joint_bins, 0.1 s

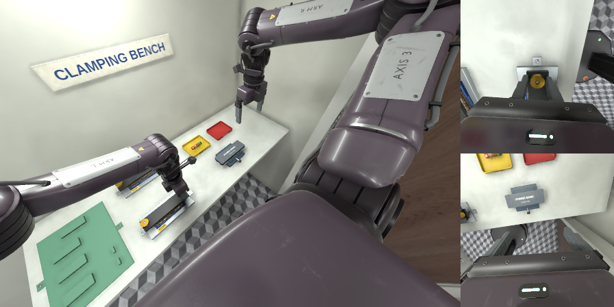R joints -18 128 8 99 -69 33 114, 440 -455 278, 0 0 -100, 0 -100 0, 110. L joints 92 -9 -117 71 -65 10 -100, 455 -90 54, 0 1 -100, -100 4 0, 37. Torso joints 761. Base. Camera 113 -54 661, 46 -42 -78, -67 -74 0

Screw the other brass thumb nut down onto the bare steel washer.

128 128 128 128 128 128 128 255 122 131 137 127 121 120 169 86 128 128 128 128
